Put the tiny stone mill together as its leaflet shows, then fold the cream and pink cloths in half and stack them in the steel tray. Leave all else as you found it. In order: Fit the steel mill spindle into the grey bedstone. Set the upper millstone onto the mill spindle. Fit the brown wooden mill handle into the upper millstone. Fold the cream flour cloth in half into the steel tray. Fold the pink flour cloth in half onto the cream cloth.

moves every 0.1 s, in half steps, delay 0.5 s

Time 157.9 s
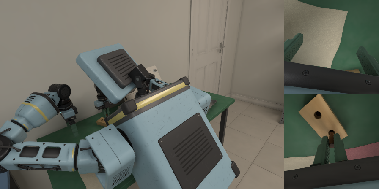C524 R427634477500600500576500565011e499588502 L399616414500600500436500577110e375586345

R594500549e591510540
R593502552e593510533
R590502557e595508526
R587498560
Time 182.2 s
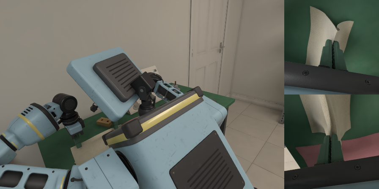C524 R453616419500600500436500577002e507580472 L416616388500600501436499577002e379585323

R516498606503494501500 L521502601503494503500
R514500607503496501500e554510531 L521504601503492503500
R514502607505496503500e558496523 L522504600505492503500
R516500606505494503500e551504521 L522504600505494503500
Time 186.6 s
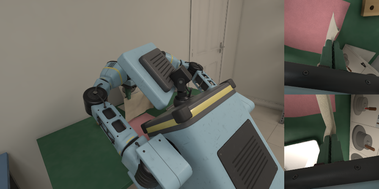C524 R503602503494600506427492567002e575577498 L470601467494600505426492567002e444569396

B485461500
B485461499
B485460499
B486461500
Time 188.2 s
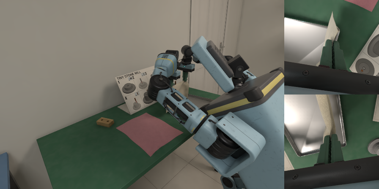C524 R570602526494600506427492568002e642577521 L537601491494600505427492568002e511569419

B493483500
B494486500
B496488500
B497490500
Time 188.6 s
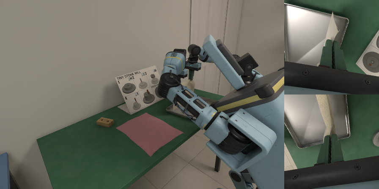C524 R582602530494600506427492568002e654577526 L549601495494600505427492568002e523569424

B497493500
B498496500
hold
hold
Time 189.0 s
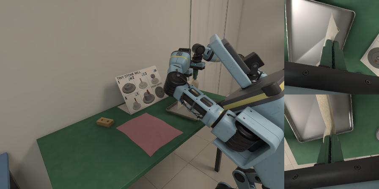C524 R589602533494600506427492568002e662577528 L556601497494600505427492568002e531569426

hold
hold
hold
hold
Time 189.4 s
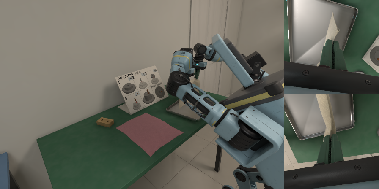C524 R592602534494600506427492568002e665577529 L559601498494600505427492568002e534569427

hold
hold
hold
hold
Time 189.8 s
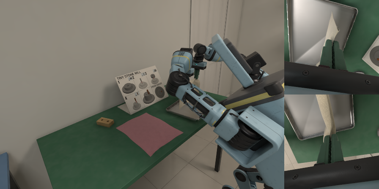C524 R592602534494600506427492568002e665577529 L559601498494600505427492568002e534569427

R497500503 L497500503
R482500514503500503500 L482500514503500503500
R464498531504500505500 L466500530506500506500
R444498548507498508500 L446498547507500508500
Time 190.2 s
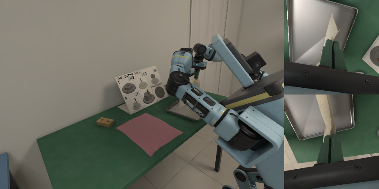C524 R592602534494600506427492568002e665577529 L559601498494600505427492568002e534569427

R431500559510498511500 L433500558510498511500
R429508559510498511500 L433508558510498511500
R439520552508500510500e455504483 L442520549508500510500e517510520
R467536528 L469536527
R499546503503500503500 L497546503503500503500
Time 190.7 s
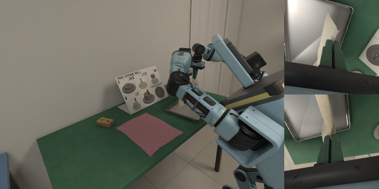C524 R588601537492599507427489568002e662577529 L555601501492599507427489567002e535570428

R529544478 L526544477
R546534460 L545532458
R555530450501500502500 L555530450502500499500e467498471
R557532450503500501500 L557534450503500501500
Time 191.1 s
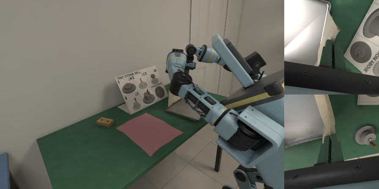C524 R574603549485598513427481566002e651578525 L541603513486598513427481566002e540572434

R555540455503500503500e564514517 L554542453503500503500
R549550458504500505500 L548548455504500505500
R546554460504500507500 L545554458504500505500
R544556460504500507500 L544556460506500506500
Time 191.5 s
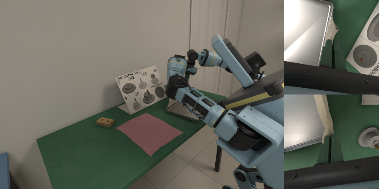C524 R578612546484598515428478566002e659583530 L545612510484598514428478566002e533575430

R542554463506500506500 L541556463506500506500
R539552466507500508500 L537552465506500506500e499508503
R534550470507500508500 L534548470507500508500e502506506
R531546473507500508500 L533546472507500508500e506508511
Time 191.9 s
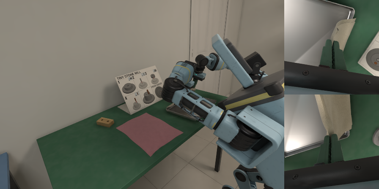C524 R589621536481596518429474565002e673587534 L557621499480596518429474565002e527576425

R530544475507498508500 L531546473507500508500e506510513
R530542475506498506500 L527542474507500508500e508504512
R525536479504500507500 L522534478504500507500
R518526484504500505500 L516526484
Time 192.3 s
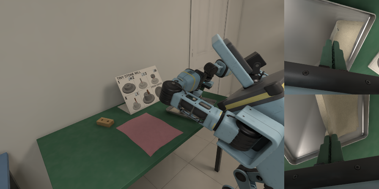C524 R598633527475594523431466564002e685593535 L566633491476594523430467563002e525579424

R510514491 L510514491501500502500
hold
L500500500
hold
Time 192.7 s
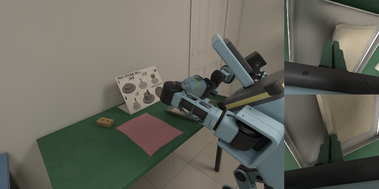C524 R605643521470591528432459561002e692598535 L572643485469591528432458561002e527580426

R501500502500500500510 L500500500500500500510
R500500500500500500507 L499500498500500500507
R500500500
hold
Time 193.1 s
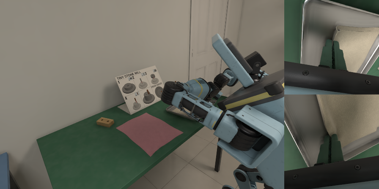C524 R607647519467590529433456560002e694600535 L575646483467590529433456560002e528581428

R500500500500500500497
hold
R500500500500500500506
hold
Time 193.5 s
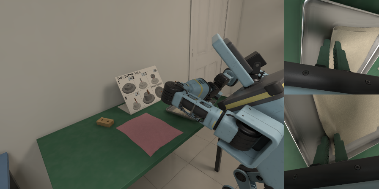C524 R607647519468590529433456560012e694600535 L575646483468590529433456560008e528581428

hold
hold
R500500500500500500515 L500498500500500500514
R500498500
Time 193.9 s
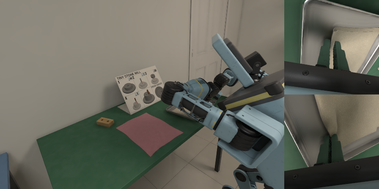C524 R607647519468590529433456560003e694600535 L575646483468590529433456560008e528581428

R502492499 L503494497500500500515
R510472492 L510474491
R515454482500502500505 L513454483500500500503
R501448472497502497500 L496446474497502497500
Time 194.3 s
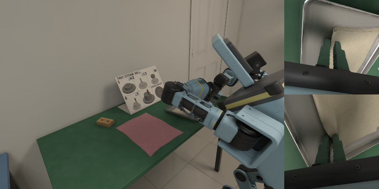C524 R607647519468590529433456560007e694600535 L575646483468590529433456560008e528581428

R479454467493502492505 L467452464493504492505
R455468464490504489500 L436468460490504489500
R439480463487506487505e408468497 L417482460487504487505e440508414
R433486463487506485500e405470493 L410488458485506488500e443516409
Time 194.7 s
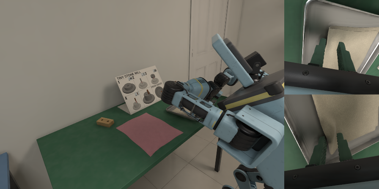C524 R608644518468590529433456560022e695599535 L575644482468590529433457560024e528580428

R436488464487506485505e407480486 L412486457485506488505e450520411
R436488464487506487500e412486481 L412486457485506486500e459518413
R436488464485506488506e417486477 L411488460485506486506
R433486463485506488500 L410488458485504488500
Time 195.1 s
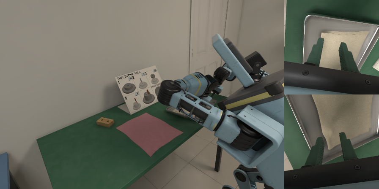C524 R604634512472593526433462564032e685593535 L569633475473593526433463564032e521577417

R433486463487506487505 L412486457485504488505
R435486462487506487500 L413486459487506487500
R438488464487506487500 L413488461487506487503e491508448
R448490471489504491500 L427490465489504491500e496502461
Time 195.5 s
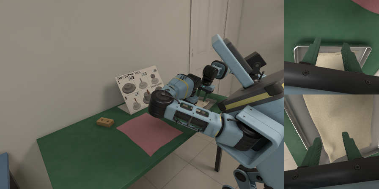C524 R589631504483597517433477570042e665588532 L549631466483597516433477570042e510581397

R461492479492502494500 L447490473492504494500e497506478
R480496490497502497500 L473496488494502496500
R492498496499502498503
R500500500500500500500
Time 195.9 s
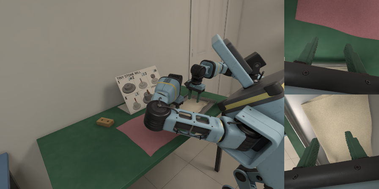C524 R575628496494600506434491575053e646586525 L530628456494600506434491575053e505586382

L502498499501500502500
hold
hold
hold
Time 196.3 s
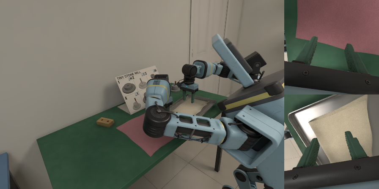C524 R566626491500600500436500577053e636585519 L518626451501600500436500577056e504587377

B501501500
B502505500
B503511500
L497502499 B505517500
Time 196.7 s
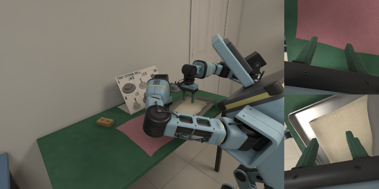C524 R566626491500600500436500577056e636585519 L518626451500600500436500577056e504587377

R497500499 B507522500
B508526500
B509529500
B510532500
B511534500
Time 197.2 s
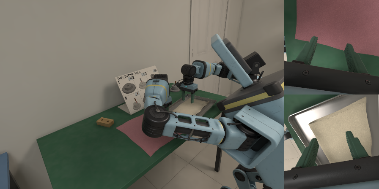C524 R564626490500600500436500577056e634585518 L516626450500600500436500577056e502586376

B511535500
B511535500
B511535500
B511533500
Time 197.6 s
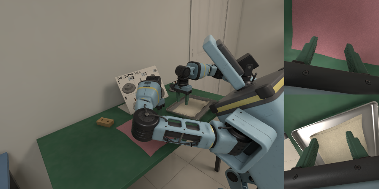C524 R553626486500600500436500577056e623585514 L505626445500600500436500577056e491587371

B510530500
B509527500
B507523500
B506518500
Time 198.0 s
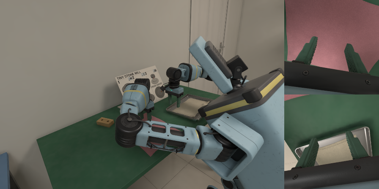C524 R538626480500600500436500577056e608585508 L490626439500600500436500577056e476587365

B504513500
B502508500
hold
hold
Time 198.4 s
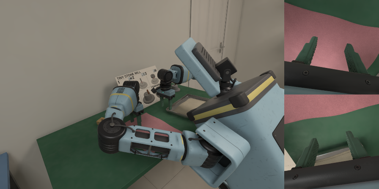C524 R525626474500600500436500577056e595585503 L477626434500600500436500577056e463587360

hold
hold
hold
R492522494 L506522506
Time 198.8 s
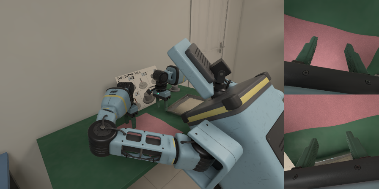C524 R519626472500600500436500577056e589585500 L471626431500600500436500577056e457587357

R482548491 L513548515
R475572487500498500500 L518572522500498500500
R472584486 L520584521
R480580490e483536493 L515582514e494528515
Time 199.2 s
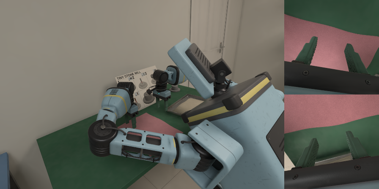C524 R519626472500600500436500577056e589585500 L471626431500600500436500577056e457587357

R489566493 L509568508e497520505
R497542497 L505544503
R500524500 L502522499
L500508500
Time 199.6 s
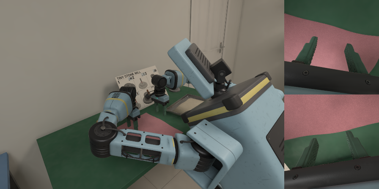C524 R516636470500600500436500576056e586590499 L473635434500600500436500576056e456590360

hold
hold
hold
R500508500499500498500 L500506500
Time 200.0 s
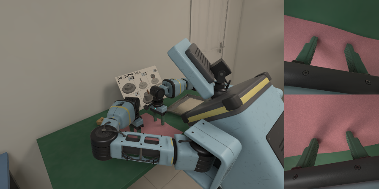C524 R513650468500600500435500576056e583597498 L476650436500600500435500576056e456595362

L500506500499500498500
R501506502
R501506502498500501495 L500506500499500498495
hold
R500508500499500498495 L500506500497500499495
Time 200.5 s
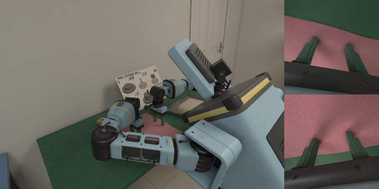C524 R513650468500600500435500576056e583598498 L476650436499600500435499576056e456596362

R502508499499500498495
R502506499499500498495 L499508498499500498495
R502506499499500498495
R502506499500498500495 L501506497499500498495
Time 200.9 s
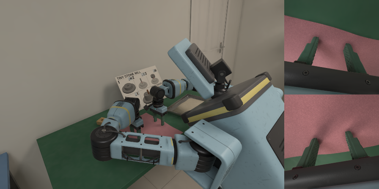C524 R513650468500600500435500576052e583598499 L476650437500600500435500576052e456596362

R502508499500498500495
R501508502499500498495 L501508497498500501495
R501506502499500498495
R501506502499500498495 L499506498497500499495
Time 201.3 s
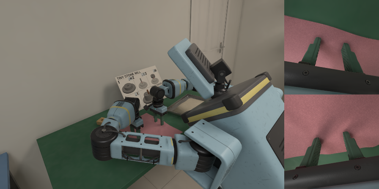C524 R513650468500600500435500576043e583598498 L475650437500600500435500576043e456596362

R500508500499500498495
R500508500500500500495 L497506499499500498495
R502508499500500500495
R502506499499500498495 L499508498500500500495
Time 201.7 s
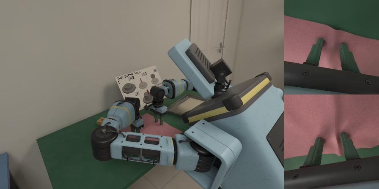C524 R513650468500600500435500576035e583598498 L476650437499600500435499576034e456596362

R501506502499500498495
R501508502499500498495 L499506498497500499495
R503508501500500500495
R502508499500500500495 L499508498499500498495
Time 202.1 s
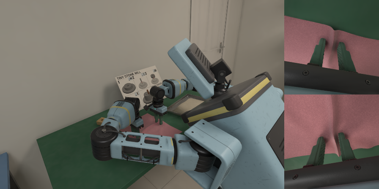C524 R513650468500600500435500576026e583598498 L476650437500600500435500576025e456596362

R502508499499500498495
R501506502499500498495 L499508498498500501496
R501508502499500498496 L499506498
R503508501499500498497 L499506498499500498497
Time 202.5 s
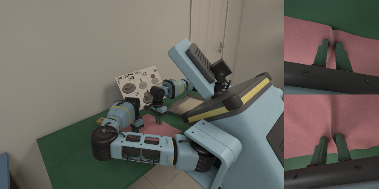C524 R512650468500600500435500576017e583598498 L476650437500600500435500576017e456596362

R502508499
R502506499499500498497 L499508498497500499497
L497508499498500501500
R504508499
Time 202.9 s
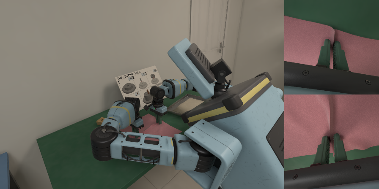C524 R512650468500600500435500576009e583598498 L476650437499600500435500576008e456596362

L499506498500498500504
R504508499499500498497
hold
hold
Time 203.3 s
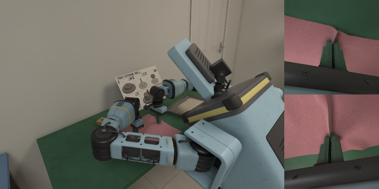C524 R512650469500600500435500576002e583598498 L476650437500600500435500576002e456596362

R504508499499500498504
hold
hold
R504484499 L497484499
R504458499 L497458499
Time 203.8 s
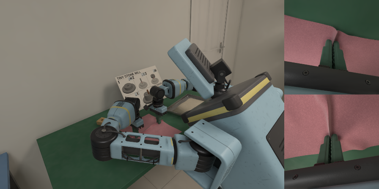C524 R512650469499600500435500576002e583598499 L476650437500600500435499576002e456596362

R502428499 L500426500
R500410500 L500408500e508458506
R500402500 L498402501e509452503
R500404500 L498402501
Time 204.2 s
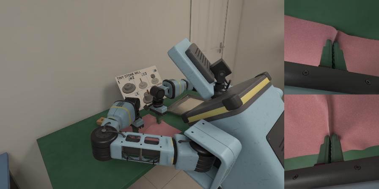C524 R512650469500600500435500576002e583598499 L476650436500600500435500576002e456596362

R500404500e500446481 L500404500
R501404504e497446478 L499404504
R502408518503498501500e504450482 L504408518
R504418539 L508416537501498504500
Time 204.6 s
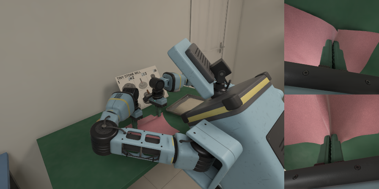C524 R513634468500600500435500576002e583591497 L476633436500600500435500576002e457590362

R510442568506496504500 L514442563504496507500
R515468590506494506500 L519468584507494508500e531470570
R517488602509494508500 L523488596509494508500e535476575
R515498604509494508500 L524498597509492508500e538486576
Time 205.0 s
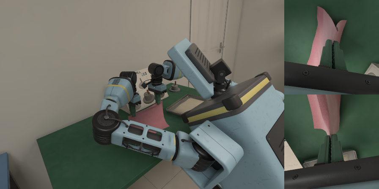C524 R513612469500600500435500576002e583580493 L476611437500600500435500576002e459581365

R515502604509492508500 L523502596509492508500e541490575
R515500604509492508500 L524502597509494510500
R515500604509494508500 L524502599509494510500
R514500601509494508500 L522502594509494508500
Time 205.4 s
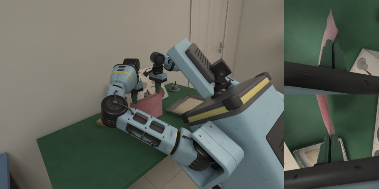C524 R516601485496600503432495573002e587574494 L479600452496600503433495574002e465573377

R511500585506494506500 L517502578509494508500
R510500562506496504500 L513502559506496506500
R504500532 L506502532505498503500
R501500510
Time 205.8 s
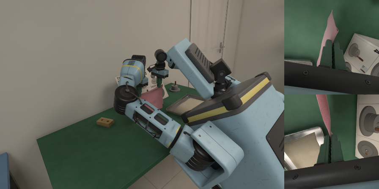C524 R519601508490599509429487569002e595575500 L485600473490599509429487570002e475570394

hold
hold
L501500502
hold
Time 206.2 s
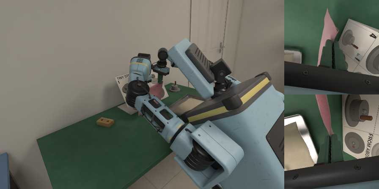C524 R522601525486598513427481566002e599577503 L489600488486598513428481566002e487570408

hold
hold
hold
hold
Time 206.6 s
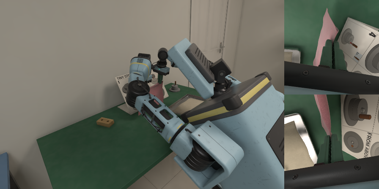C524 R522601525486598514427481566002e599577503 L489600489486598514427480566002e487570409

hold
B499498500
B498494500
B497489500
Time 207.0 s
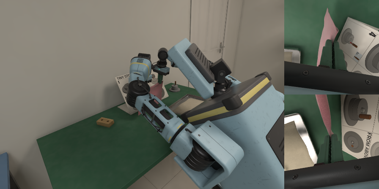C524 R522601525486598514427481566002e599577503 L489600489486598514427480566002e487570409

L503500501 B496484500
B495479500
B494475500
B493471500
